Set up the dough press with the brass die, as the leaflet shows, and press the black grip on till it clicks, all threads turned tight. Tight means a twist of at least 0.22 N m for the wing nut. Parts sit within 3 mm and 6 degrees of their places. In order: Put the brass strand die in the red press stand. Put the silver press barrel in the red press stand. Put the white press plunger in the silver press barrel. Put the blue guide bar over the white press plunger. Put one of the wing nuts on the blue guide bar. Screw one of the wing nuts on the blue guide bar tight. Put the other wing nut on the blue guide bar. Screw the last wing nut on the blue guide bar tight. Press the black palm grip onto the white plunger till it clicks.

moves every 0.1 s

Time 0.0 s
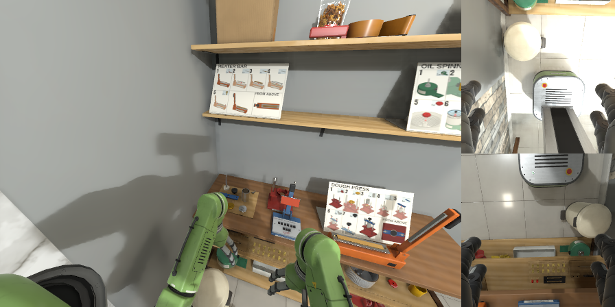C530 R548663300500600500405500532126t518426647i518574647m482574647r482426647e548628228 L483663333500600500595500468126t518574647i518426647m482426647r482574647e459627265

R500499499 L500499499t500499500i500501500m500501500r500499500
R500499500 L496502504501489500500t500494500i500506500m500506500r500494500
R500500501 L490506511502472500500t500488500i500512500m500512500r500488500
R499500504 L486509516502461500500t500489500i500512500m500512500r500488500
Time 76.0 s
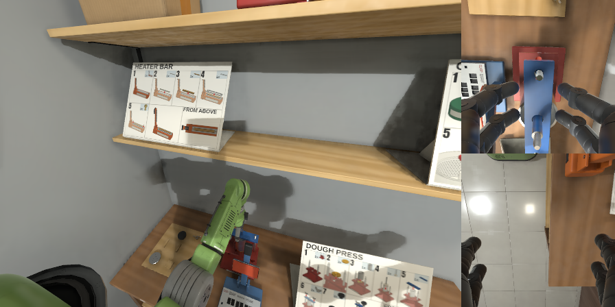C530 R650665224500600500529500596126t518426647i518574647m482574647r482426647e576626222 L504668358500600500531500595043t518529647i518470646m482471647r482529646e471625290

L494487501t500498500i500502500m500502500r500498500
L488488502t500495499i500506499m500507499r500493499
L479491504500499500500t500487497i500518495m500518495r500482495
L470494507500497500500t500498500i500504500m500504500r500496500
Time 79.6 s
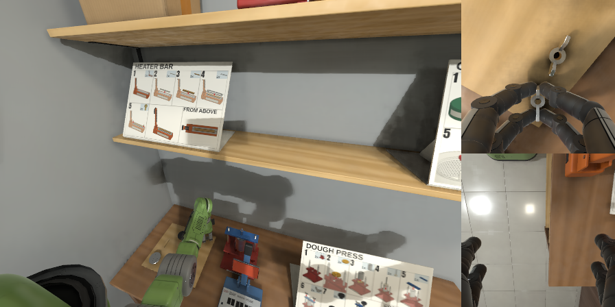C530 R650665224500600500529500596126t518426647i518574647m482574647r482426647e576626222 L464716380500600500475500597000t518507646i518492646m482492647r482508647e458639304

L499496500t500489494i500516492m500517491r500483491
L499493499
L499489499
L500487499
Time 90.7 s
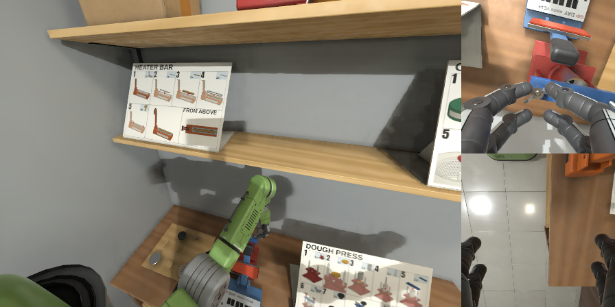C530 R649665224500600500529500596126t518426647i518574647m482574647r482426647e576626222 L524660351499600500400499502013t518515646i518486646m482486647r482514646e481619291

L499499499500445500500e500499501
L499499499500445500500e500501501
L499500499500445500500e500501501
L498499500500445500500e499500501
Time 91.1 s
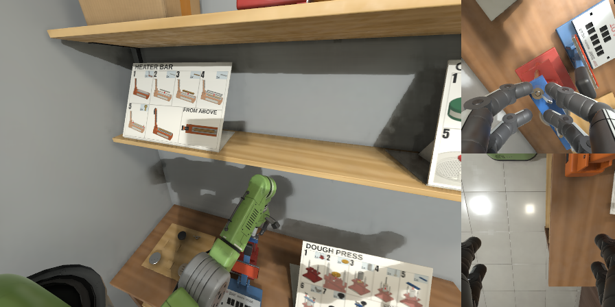C530 R649665224500600500529500596126t518426647i518574647m482574647r482426647e576626222 L525659351499600499431499428013t518515646i518486646m482486647r482514646e481619291

L498499500501445500500e499499501
L498500499501445500500
L499502499500448499500e500508501
L499505499500454499500
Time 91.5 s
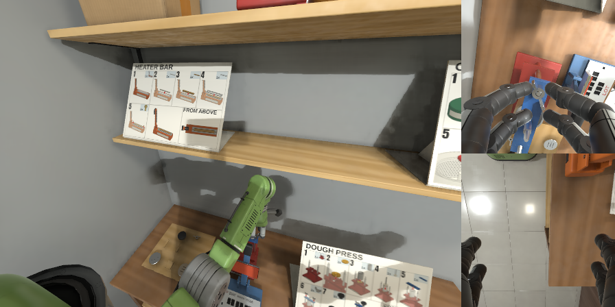C530 R649665224500600500529500596126t518426647i518574647m482574647r482426647e576626222 L525660351500600500502500400013t518515646i518486646m482486647r482514646e481620292

L498511499500467500500
L498516500500481500500
L498512499500491500500
hold
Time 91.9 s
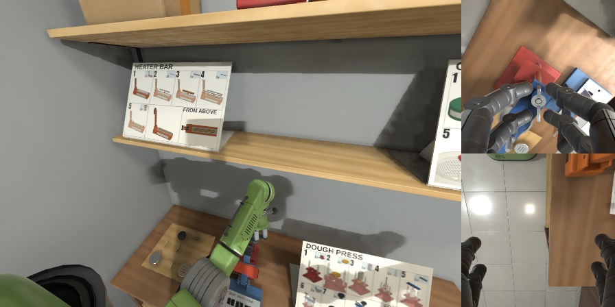C530 R649665224500600500529500596126t518426647i518574647m482574647r482426647e576626222 L524665351500600499528499404013t518515646i518486646m482486647r482514646e481626292

L499499499
hold
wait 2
L499499500500501500500t500496500i500504500m500505500r500495500
hold
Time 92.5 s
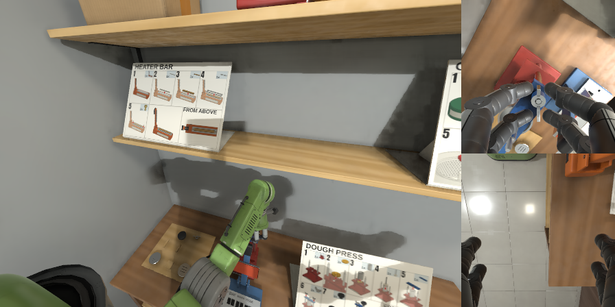C530 R649665224500600500529500596126t518426647i518574647m482574647r482426647e576626222 L524665351500600499528500404009t518513646i518487646m482488647r482512647e481626292

L499500499500501500500t500496500m500505500
L498500499500502500500t500496500i500504500m500505500r500495500
Lt500496500i500504500m500505500r500495500
L499499500500503500500t500496500i500504500m500505500r500500499
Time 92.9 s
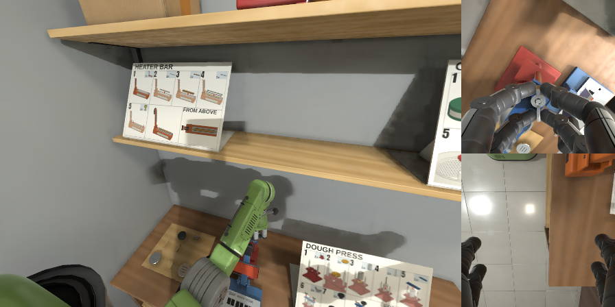C530 R649665224500600500529500596126t518426647i518574647m482574647r482426647e576626222 L524665351500600499526499403002t518508647i518491647m482492647r482509647e481626292

L499499500500513500500t500499500i500501500m500502499r500497499
L499500499500526499500t500494497i500510496m500510495r500488495
L499500499500540499500t500488494i500519490m500518490r500477489
L498499499500550500500t500484492i500525486m500523487r500473485
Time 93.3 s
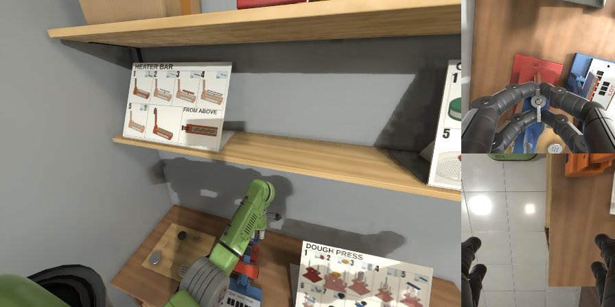C530 R649665224500600500529500596126t518426647i518574647m482574647r482426647e576626222 L525665351500600499489499401000t518507646i518492646m482494646r482509647e481624291

L498499499500554500500t500485492m500523487
L499499499500555500500r500475486
L498499499500555500500
L498499499500555499500
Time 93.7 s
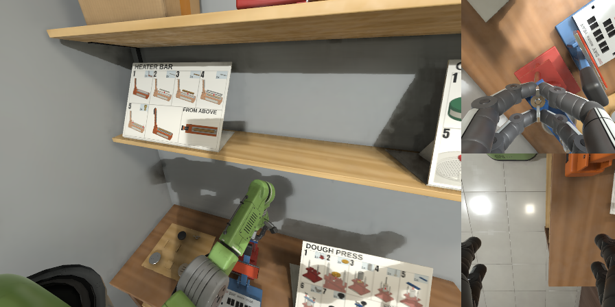C530 R649665224500600500529500596126t518426647i518574647m482574647r482426647e576626222 L524665351499600500414499448000t518506646i518492646m482494646r482508646e480621290

L498499499500555499500
L498499499500555500500
L498499499500555500500
L498499499500554500500
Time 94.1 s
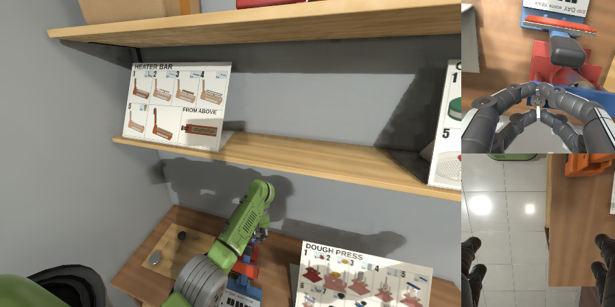C530 R649665224500600500529500596126t518426647i518574647m482574647r482426647e576626222 L524665351500600500404500528000t518506646i518492646m482494646r482508646e480617289

L498499499500554500500
L498499499500555500500
L498499499500555500500
L498499499500555500500
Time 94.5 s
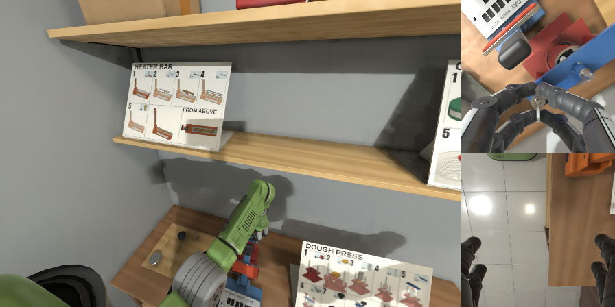C530 R649665224500600500529500596126t518426647i518574647m482574647r482426647e576626222 L524665351500600500455500589000t518506646i518492646m482494646r482508646e479614289

L498499499500555500500e500498500
L498499499500555500500
Re501499500 L498499500500555500500e500502500
L498499500500555500500
